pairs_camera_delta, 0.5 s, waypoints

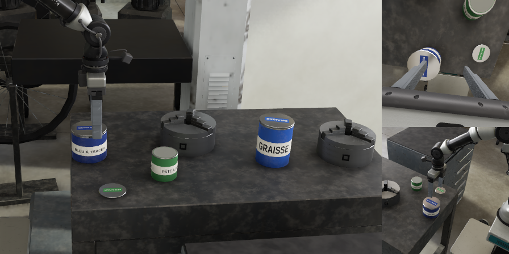R -262 -4 1760, -6 90 43, 17 44 -88, 100. Camera 900, 6 -90 -43

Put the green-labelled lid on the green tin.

position x=+48 y=+74 z=-83 rotation rx=-0.1 ry=+0.1 rz=+0.0
